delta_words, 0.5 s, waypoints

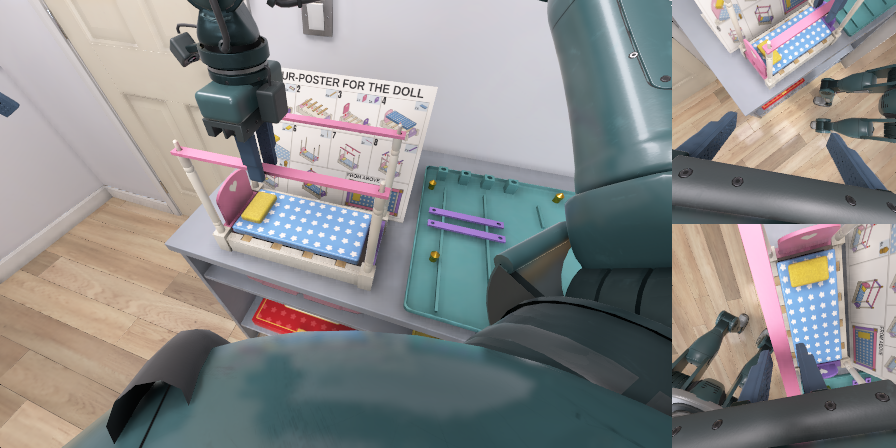R -106 235 315, -1 100 0, 29 0 96, 30. L -366 142 250, 41 90 17, 39 0 -92, 110. Base. Head -27 49. Camera 495, 0 76 65, 100 0 0

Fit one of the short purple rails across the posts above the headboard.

R right 31 up 27 away 14 tipright 1 L right 0 E501500
